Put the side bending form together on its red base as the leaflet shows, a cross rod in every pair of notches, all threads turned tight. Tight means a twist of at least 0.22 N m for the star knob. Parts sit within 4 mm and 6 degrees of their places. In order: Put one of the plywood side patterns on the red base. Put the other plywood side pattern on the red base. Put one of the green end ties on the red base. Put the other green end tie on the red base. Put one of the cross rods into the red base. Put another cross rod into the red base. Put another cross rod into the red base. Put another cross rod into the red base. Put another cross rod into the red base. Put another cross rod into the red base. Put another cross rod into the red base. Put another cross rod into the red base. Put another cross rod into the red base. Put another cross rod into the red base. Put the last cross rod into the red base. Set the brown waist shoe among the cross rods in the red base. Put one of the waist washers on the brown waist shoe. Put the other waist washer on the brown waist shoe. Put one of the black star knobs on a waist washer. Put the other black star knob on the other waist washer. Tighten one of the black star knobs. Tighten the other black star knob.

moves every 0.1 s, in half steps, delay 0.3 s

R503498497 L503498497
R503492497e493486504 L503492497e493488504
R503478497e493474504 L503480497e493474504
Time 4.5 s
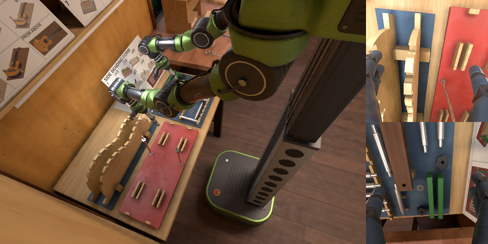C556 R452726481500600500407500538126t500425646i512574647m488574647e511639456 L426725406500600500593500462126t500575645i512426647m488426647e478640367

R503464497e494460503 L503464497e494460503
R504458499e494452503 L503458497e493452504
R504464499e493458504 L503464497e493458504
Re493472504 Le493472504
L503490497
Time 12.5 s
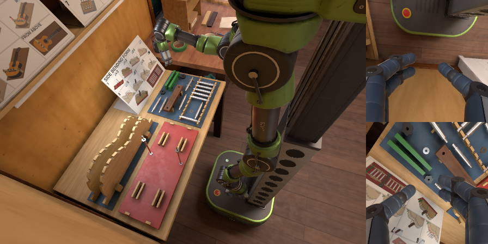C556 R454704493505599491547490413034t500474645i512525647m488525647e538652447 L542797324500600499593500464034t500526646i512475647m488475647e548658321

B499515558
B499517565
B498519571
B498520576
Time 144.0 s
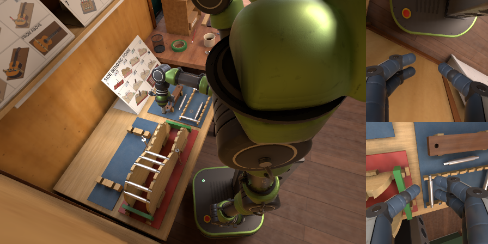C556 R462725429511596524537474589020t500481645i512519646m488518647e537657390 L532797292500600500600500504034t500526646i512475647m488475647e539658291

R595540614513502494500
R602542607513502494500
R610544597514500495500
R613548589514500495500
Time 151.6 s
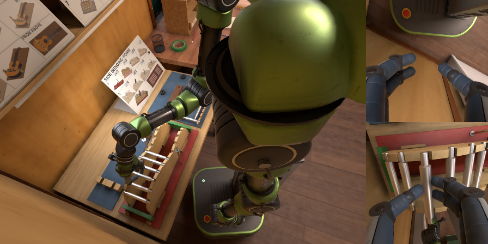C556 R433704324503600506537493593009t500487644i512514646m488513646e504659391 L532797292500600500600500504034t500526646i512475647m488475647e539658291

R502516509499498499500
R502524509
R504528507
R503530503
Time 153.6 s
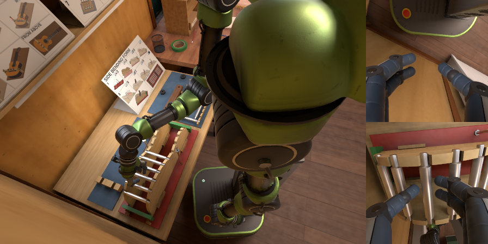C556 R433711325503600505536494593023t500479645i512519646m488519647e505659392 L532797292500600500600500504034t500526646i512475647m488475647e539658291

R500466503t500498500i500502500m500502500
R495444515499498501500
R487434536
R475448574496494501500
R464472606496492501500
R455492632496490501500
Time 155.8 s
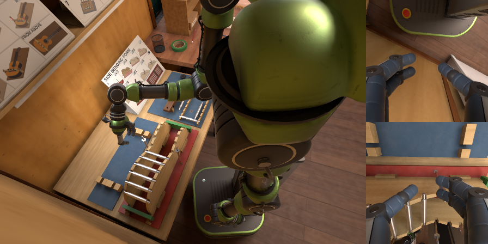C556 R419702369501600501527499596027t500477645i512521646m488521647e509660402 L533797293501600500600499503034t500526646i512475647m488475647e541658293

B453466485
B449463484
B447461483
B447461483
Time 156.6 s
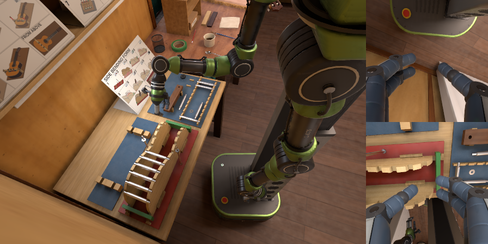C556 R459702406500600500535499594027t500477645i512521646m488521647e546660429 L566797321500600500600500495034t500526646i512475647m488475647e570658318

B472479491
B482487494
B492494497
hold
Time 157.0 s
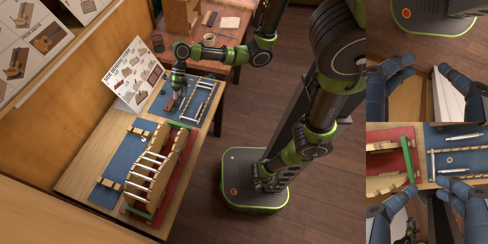C556 R481702424500600500539500592027t500477645i512521646m488521647e571660445 L584796335500600499600500491034t500526646i512475647m488475647e590658333

hold
hold
hold
hold
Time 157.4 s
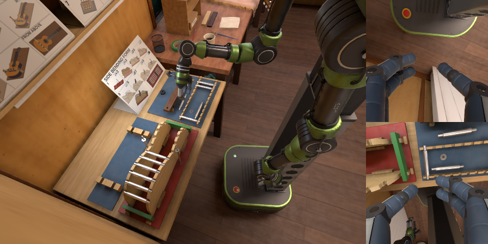C556 R482702425500600501539499592027t500477645i512521646m488521647e574660446 L585797336500600500600500491034t500526646i512475647m488475647e592658334

R510506502499500501500
R510522499
R509554498
R504582499
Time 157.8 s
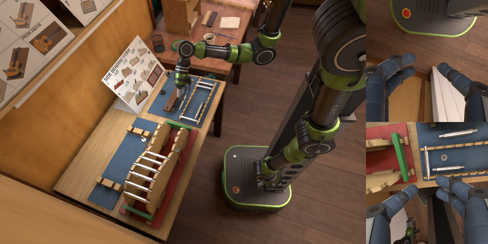C556 R482702425500600500539500592027t500477645i512521646m488521647e574660446 L585797336500600500600500491034t500526646i512475647m488475647e592658334

R501608499
R503622500
R503624500
R503618500
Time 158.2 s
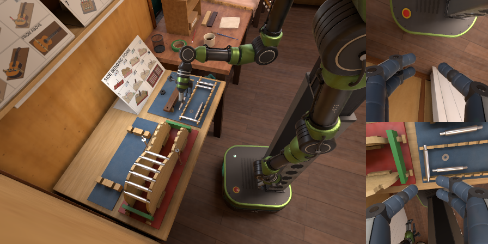C556 R483713425500600500539500592027t500477645i512521646m488521647e576660446 L585797336500600500600500491034t500526646i512475647m488475647e592658334

R503594500
R503568500
R503538500
hold
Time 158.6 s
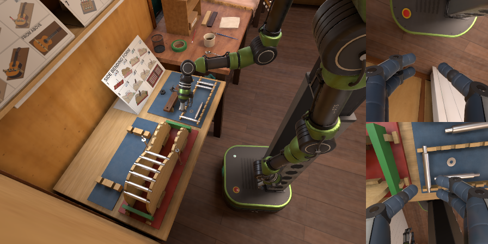C556 R483732425501600500539500592027t500477645i512521646m488521647e574660446 L585797336500600500600500491034t500526646i512475647m488475647e592658334

hold
hold
hold
hold
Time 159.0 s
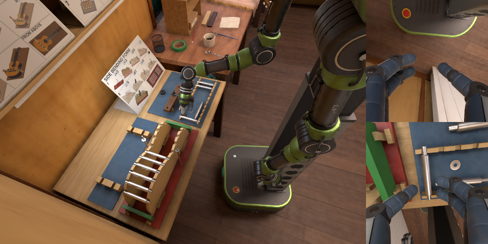C556 R483737425500600500539500592027t500477645i512521646m488521647e573660446 L585797336500600500600500491034t500526646i512475647m488475647e592658334

R500500500
R499500499
hold
R500498497
R501498499
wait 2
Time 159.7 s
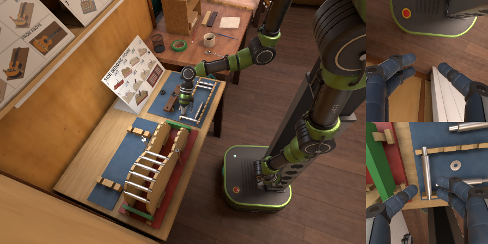C556 R483737425500600500539500592027t500477645i512521646m488521647e573659446 L585797336500600500600500491034t500526646i512475647m488475647e592658334

R501510501
R499524501
R497546503
R496562501
R499568501
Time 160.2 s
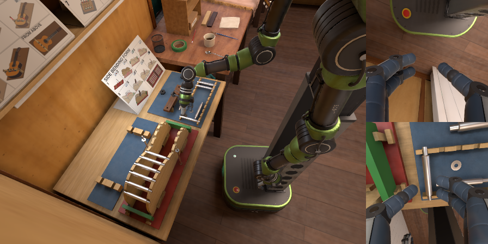C556 R482738425500600500539500592027t500477645i512521646m488521647e572659446 L585797336500600500600500491034t500526646i512475647m488475647e592658334

R499564501
R501552501
R503538500
R503522500
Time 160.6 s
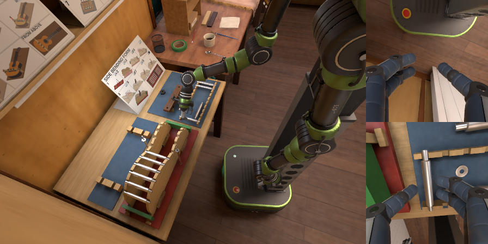C556 R482748425500600500539500592027t500477645i512521646m488521647e568659446 L585797336500600500600500491034t500526646i512475647m488475647e592658334

hold
hold
hold
hold
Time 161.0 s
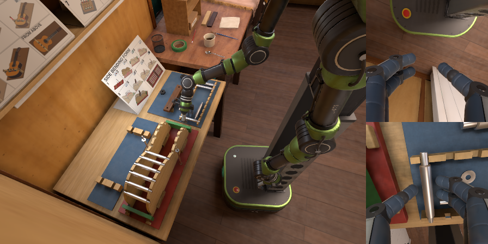C556 R482753425500600500539500592027t500477645i512521646m488521647e566658446 L585797336500600500600500491034t500526646i512475647m488475647e592658334

Rt500508500i500492500m500491500
Rt500503499i500498499m500497499
Rt500512496i500491497m500490497
Rt500505500i500496500m500495500
Rt500502501i500498501m500497501
Rt500501500i500500501m500498499
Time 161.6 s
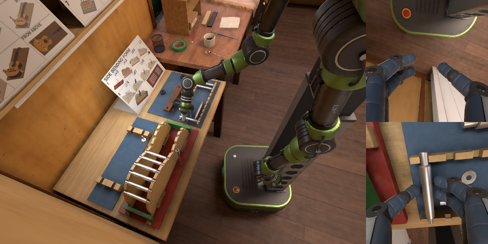C556 R482753425500600500539500592018t500482645i512517646m488517646e566658446 L585797336500600500600500491034t500526646i512475647m488475647e592658334

Rt500512494i500491496m500490495
R500500500t500522487i500483492m500482491
R500492500t500523487i500482491m500481491
R500478500t500523488i500481492m500479491
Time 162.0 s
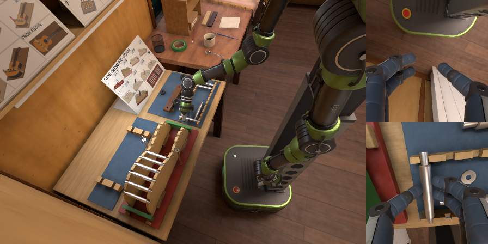C556 R482753425500600500539500592013t500484645i512516646m488515647e566658446 L585797336500600500600500491034t500526646i512475647m488475647e592658334

R498456491499500501500i500480491
R488430475494498503500
R478410455490498504500m500478490
R465396435487498506500
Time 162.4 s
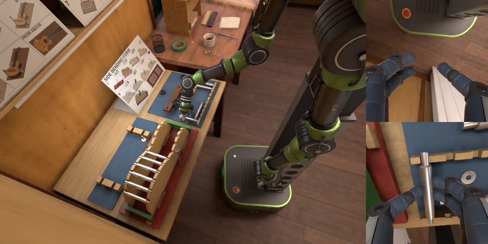C556 R482752425500600500539500592009t500488643i512514645m488514646e567659446 L585797336500600500600500491034t500526646i512475647m488475647e592658334

R460392420484500506500
R455390411483500508500
R451392407480500507500
R448398401480498507500
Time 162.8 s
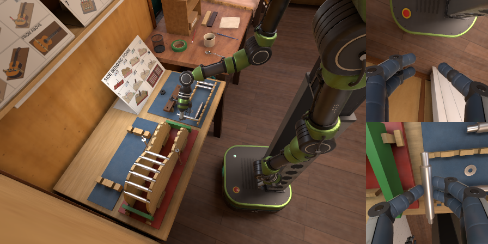C556 R478738418497600495539506592009t500488643i512514645m488514646e568659445 L585797336500600500600500491034t500526646i512475647m488475647e592658334

R447408394478498509500
R442422388478498509500
R439442379475498509500
R435468375474498510500
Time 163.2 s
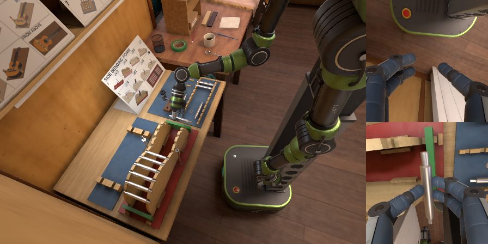C556 R470722403494599485538516591009t500488643i512514645m488514646e563658442 L585797336500600500600500491034t500526646i512475647m488475647e592658334

R435494375474498510500
R437516379475500512500
R446528395478500509500
R460530423483500508500
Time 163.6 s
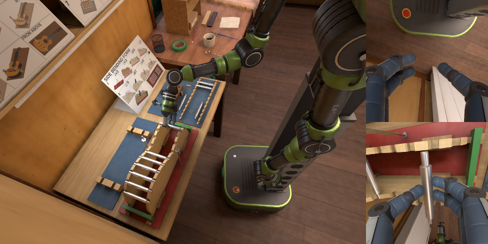C556 R459713383489596473536530589009t500488643i512514645m488514646e553654437 L585797336500600500600500491034t500526646i512475647m488475647e592658334

R477524454t500521490
hold
R497506494
hold
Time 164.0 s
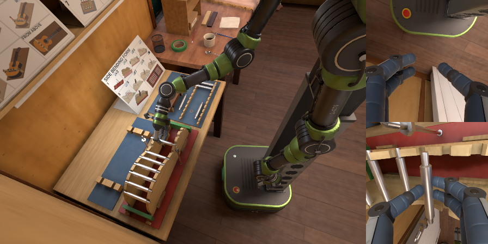C556 R451717367486591462534541585009t500488643i512514645m488514646e542649431 L585797336500600500600500491034t500526646i512475647m488475647e592658334

R501500501
hold
hold
R500506500
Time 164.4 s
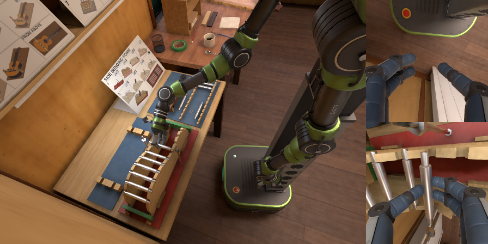C556 R450718365485591461533542584009t500487643i512514645m488514646e541648431 L585797336500600500600500491034t500526646i512475647m488475647e592658334

R499512501499498499500
R496520501
R494524503499496499500
R496526501
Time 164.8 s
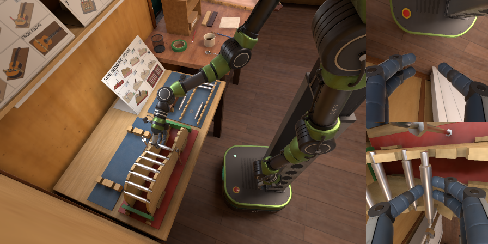C556 R450720365485591461533542584009t500487643i512514645m488514646e541648430 L585797336500600500600500491034t500526646i512475647m488475647e592658334

R500526503
R501524501
R503520500t500516493i500484493m500483493
R504514502t500506498i500494498m500494498
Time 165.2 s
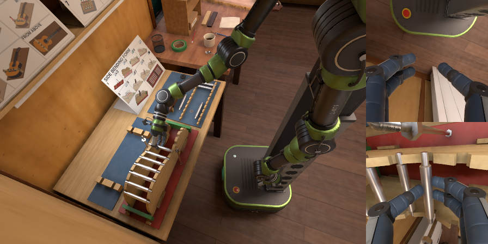C556 R449724365486591460532542585009t500487643i512514645m488514646e536645429 L585797336500600500600500491034t500526646i512475647m488475647e592658334

R503506500t500499500i500501500m500501500
Rt500498500i500502500m500502500
Rt500498500i500503500m500503500
hold
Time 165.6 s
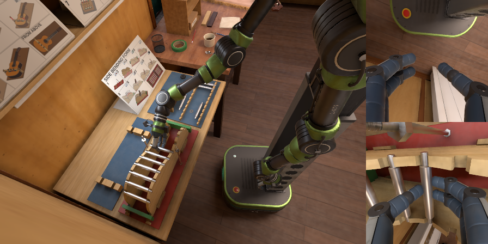C556 R449726365486590460532543585010t500487643i512514645m488514646e535644429 L585797336500600500600500491034t500526646i512475647m488475647e592658334

hold
hold
hold
hold
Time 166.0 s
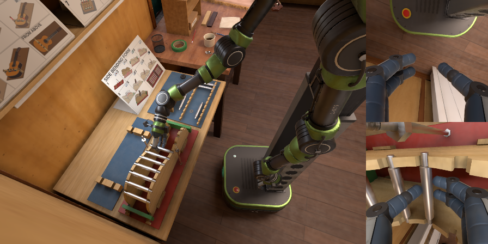C556 R449727365486591460532542585016t500484643i512518646m488517646e534644429 L585797336500600500600500491034t500526646i512475647m488475647e592658334

hold
hold
hold
hold
hold
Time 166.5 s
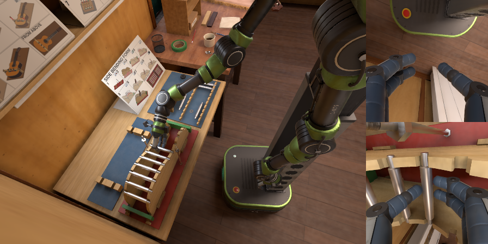C556 R449727365486591460532542585016t500484643i512518646m488517646e534644429 L585797336500600500600500491034t500526646i512475647m488475647e592658334

R503496503
R503492503
R505478509
R508462517t500496502i500502501m500501500
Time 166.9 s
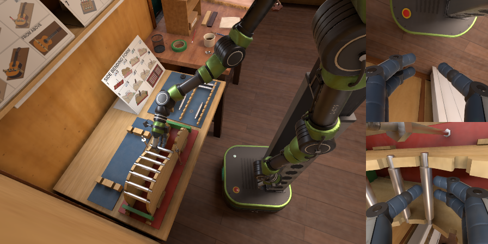C556 R449727365486591460532542585016t500484643i512518646m488517646e534644429 L585797336500600500600500491034t500526646i512475647m488475647e592658334

R518452535504500499500t500499501i500499500m500498500
R530452557510502496500t500496502i500502501m500501501
R544472584516502494500t500499501i500500501
R555496609522502491500
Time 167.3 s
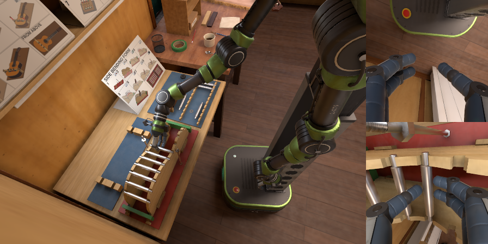C556 R449723367486591460532542585018t500483644i512518646m488518646e539647431 L585797336500600500600500491034t500526646i512475647m488475647e592658334

R565516625526502490500
R567526631527500489500
R567530634527500489500
R567532634527500489500
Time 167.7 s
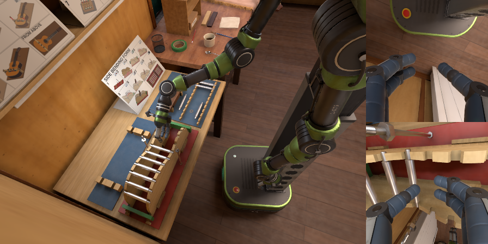C556 R456720380489594468534534588020t500481646i512519647m488518647e550653437 L585797336500600500600500491034t500526646i512475647m488475647e592658334

R567532634530502489500
R570532634530502489500
R570532634530502489500
R570532634530500489500
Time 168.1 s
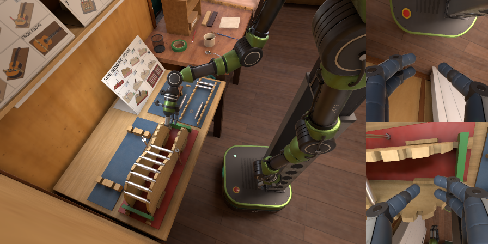C556 R465724398493598480536521591020t500481646i512519647m488518647e558656441 L585797336500600500600500491034t500526646i512475647m488475647e592658334

R568532632530500489500
R568532632530500489500
R568532632529500487500
R568532632527500489500
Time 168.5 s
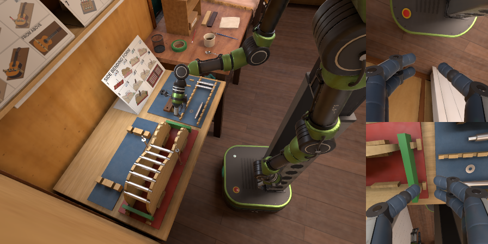C556 R477730423500600498537502593020t500481646i512518647m488518647e569659446 L585797336500600500600500491034t500526646i512475647m488475647e592658334

R568534632529502487500
R568534632530502489500
R568534632530500489500
R566532632530500489500
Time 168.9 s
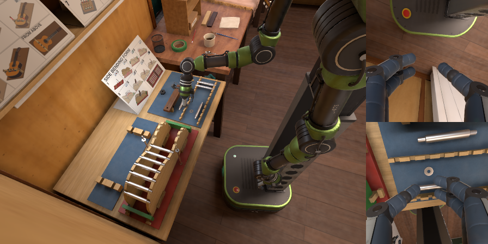C556 R487735444506599513537486592020t500481646i512518647m488518647e576660447 L585797336500600500600500491034t500526646i512475647m488475647e592658334

R566532629527500489500
R562530622527500489500
R552526599522500491500
R539520573517500492500
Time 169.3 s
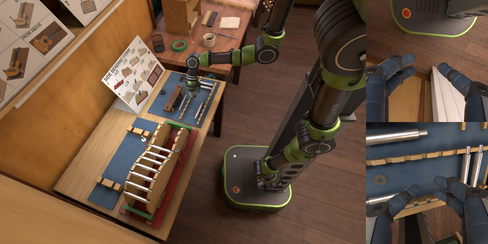C556 R498740465512595528537469588020t500481646i512518647m488518647e580660448 L585797336500600500600500491034t500526646i512475647m488475647e592658334

R522512542
hold
hold
hold
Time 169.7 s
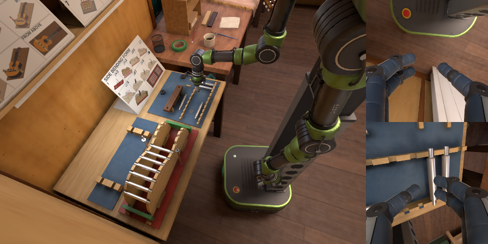C556 R505744480516591538536459584020t500481646i512518647m488518647e581660448 L585797336500600500600500491034t500526646i512475647m488475647e592658334

hold
R500510500501500501500
R499522501
R501536507
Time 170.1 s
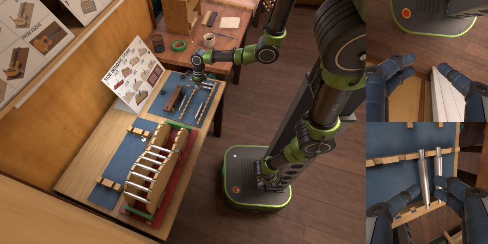C556 R506744483517590540535457583020t500481646i512518647m488518647e581660448 L585797336500600500600500491034t500526646i512475647m488475647e592658334

R504542513
R508540515
R506532513
R505520509
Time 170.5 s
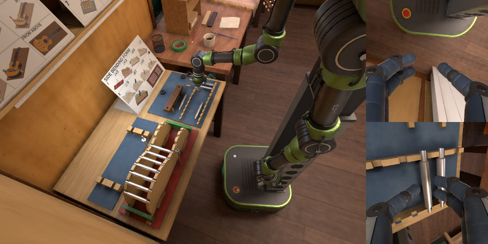C556 R506749483517590540535456583020t500481646i512518647m488518647e579660448 L585797336500600500600500491034t500526646i512475647m488475647e592658334

hold
hold
hold
R501500499
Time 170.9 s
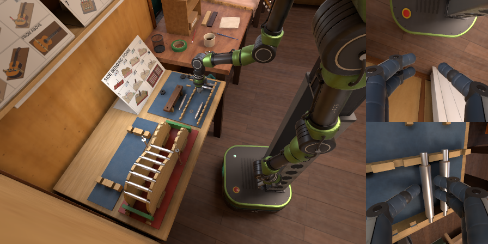C556 R507753485517590540535456583020t500481646i512518647m488518647e577660449 L585797336500600500600500491034t500526646i512475647m488475647e592658334

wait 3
Rt500505500i500494500m500494500
hold
Rt500505500i500494500m500494500
Rt500504498i500497498m500497498
Rt500511495i500491496m500491496
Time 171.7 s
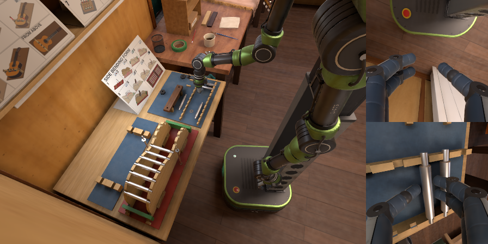C556 R507753485517590540535456583014t500484646i512515647m488515647e577660449 L585797336500600500600500491034t500526646i512475647m488475647e592658334

Rt500517491i500487493m500486493
R500492500i500487495m500487495
R500478500t500517492i500486494m500486494
R495462488t500519491i500484493m500484493
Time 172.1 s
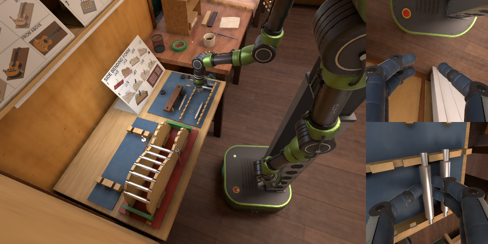C556 R507753485517590540535456583010t500486645i512514646m488514646e577660449 L585797336500600500600500491034t500526646i512475647m488475647e592658334

R485448465497500503500t500520490i500483492m500482492
R471442435494500503500
R455444406490500504500
R446448387488500505500
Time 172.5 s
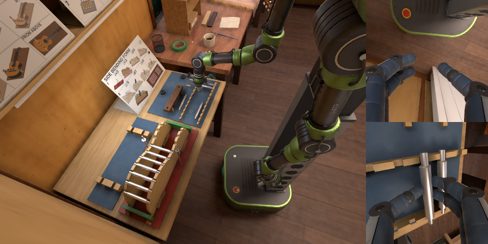C556 R506749484516590540535457583010t500487644i512514646m488514646e579660448 L585797336500600500600500491034t500526646i512475647m488475647e592658334

R441450375486500505500
R438450372484498506500
R438450372484498506500
R438452372484498506500
